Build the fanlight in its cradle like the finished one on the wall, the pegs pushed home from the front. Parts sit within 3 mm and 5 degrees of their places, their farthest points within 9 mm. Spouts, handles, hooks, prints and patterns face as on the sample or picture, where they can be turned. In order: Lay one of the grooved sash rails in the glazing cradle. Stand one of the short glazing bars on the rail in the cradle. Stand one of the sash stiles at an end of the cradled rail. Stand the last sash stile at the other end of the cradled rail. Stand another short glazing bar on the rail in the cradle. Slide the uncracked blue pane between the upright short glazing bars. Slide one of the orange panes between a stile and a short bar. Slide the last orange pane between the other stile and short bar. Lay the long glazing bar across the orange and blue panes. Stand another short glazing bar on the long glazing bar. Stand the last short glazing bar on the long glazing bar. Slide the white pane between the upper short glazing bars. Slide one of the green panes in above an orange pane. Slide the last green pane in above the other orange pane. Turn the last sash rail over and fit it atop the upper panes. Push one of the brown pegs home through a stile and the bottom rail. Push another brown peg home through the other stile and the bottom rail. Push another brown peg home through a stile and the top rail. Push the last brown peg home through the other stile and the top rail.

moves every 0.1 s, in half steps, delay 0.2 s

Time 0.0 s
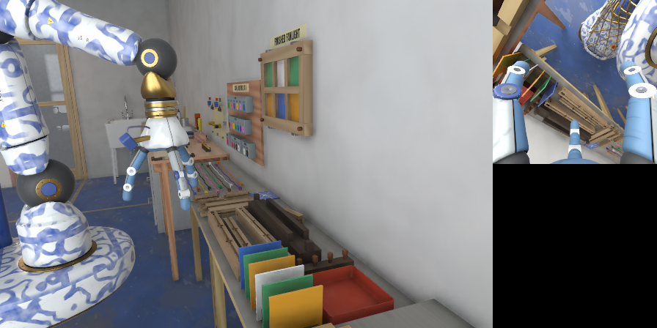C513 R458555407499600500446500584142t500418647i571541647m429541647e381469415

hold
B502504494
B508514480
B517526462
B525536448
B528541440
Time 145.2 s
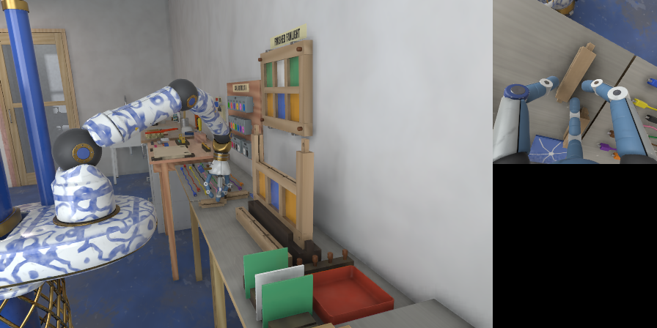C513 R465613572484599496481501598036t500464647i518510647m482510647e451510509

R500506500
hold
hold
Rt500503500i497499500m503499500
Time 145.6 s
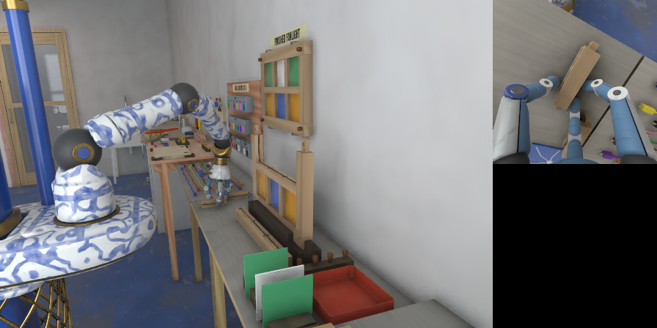C513 R465617572484599496481501598036t500464647i518510647m482510647e451512509

Rt500505500i495498500m505498500
Rt500505500i495497500m505497500
Rt500505500i495497500m505497500
Rt500505500i495497500m505497500
Rt500505500i495497500m505497500
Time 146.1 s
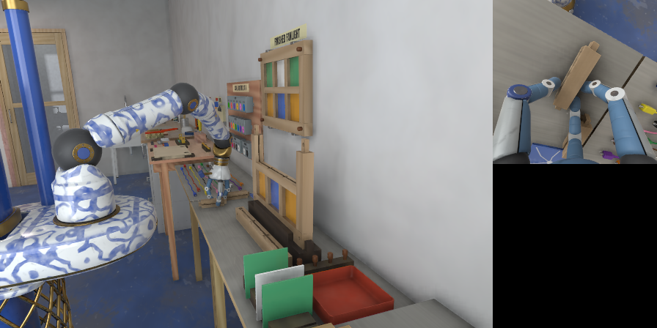C513 R465617572484599496481501598028t500468647i515509647m486509647e451512509

Rt500505500i495497500m505497500
Rt500500499i495497499m505496499
Rt500500499i494496499m506496499
Rt500507497i492495495m508494495
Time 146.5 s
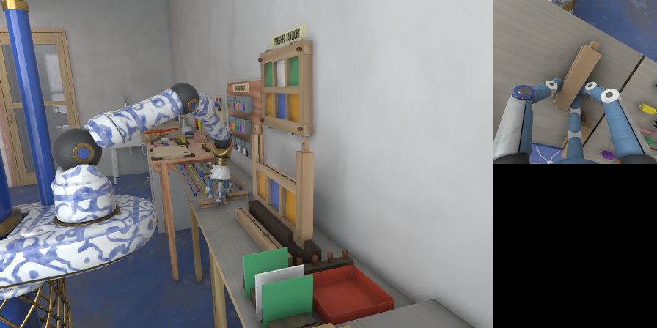C513 R465617572485599496481501598019t500472647i510506648m490507648e451512509

Rt500521493i480488485m521487484
Rt500532485i469482470m532481469
Rt500534482i467481466m534480465
Rm533479466
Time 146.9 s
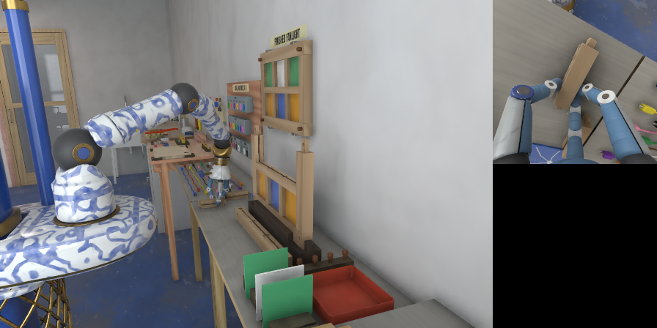C513 R465617572485599496481501598012t500472646i506504646m494505646e451512509

Rt500531483
hold
hold
R500482500
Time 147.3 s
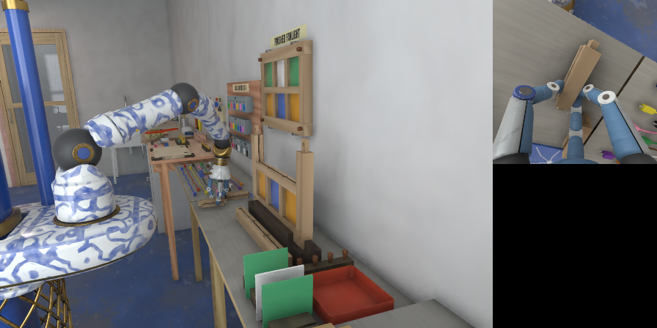C513 R465617572485599496481501598010t500476645i505505646m495506646e451512509

R501462496503500499500
R507442488508498495500
R513432477516498491500
R521436465525498486500
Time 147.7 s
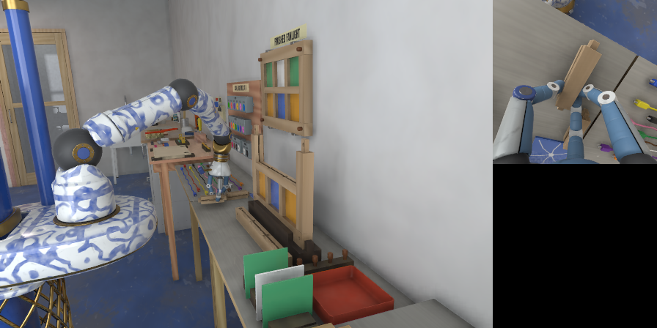C513 R466610571486599498480499598010t500476645i505505646m495506646e451506506

R525450456529496481500
R525454450529496479500
R524452447529496479500
R522448446528496476500
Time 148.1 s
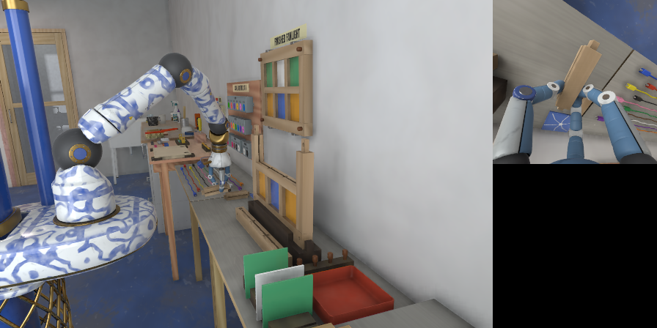C513 R471598563499598518477482596010t500476645i505505646m495506646e449487491

R523444444527498474500
R522440442525498473500
R522436440521498472500
R527430438520500469500
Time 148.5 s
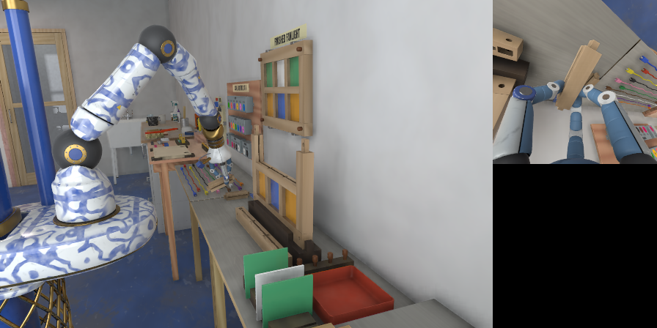C513 R477587552516591538470468590010t500476645i505505646m495506646e440473476

R528426436519502466500
R529422434515504465500
R527420433513506464500
R521418431511506466500
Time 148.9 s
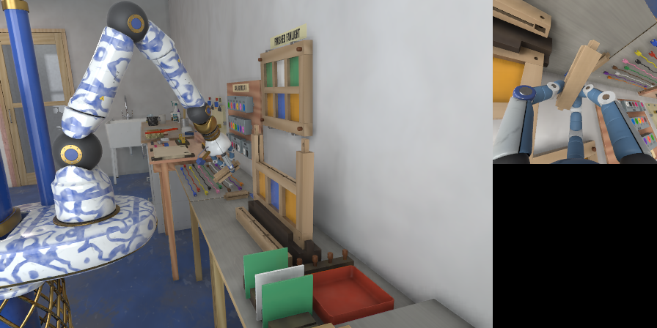C513 R482573541534580549463463586010t500476645i505505646m495506646e429464467

R520420430507506464500
R523426427505508463500
R531436428504510465500
R549452426502512465500
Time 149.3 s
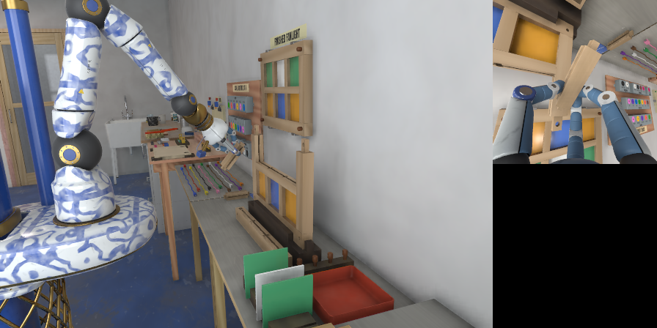C513 R488554525558563552457468585010t500476645i505505646m495506646e405456460

R564470426499512463500
R574484423496514464500
R574494423495516466500
R571496418494518466500
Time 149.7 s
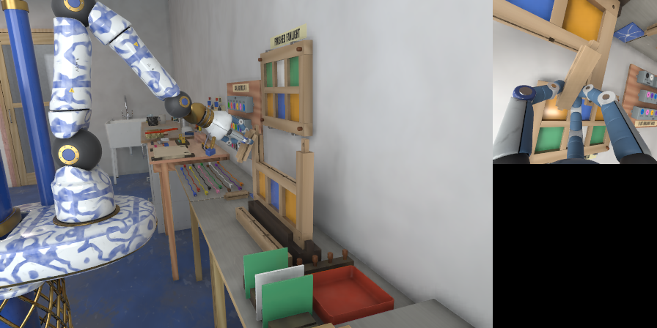C513 R501546509576545547458479588010t500476645i505505646m495506646e404456458

R566496414494518466500
R561498412493518467500
R553502415492516469500
R538516437494514476500
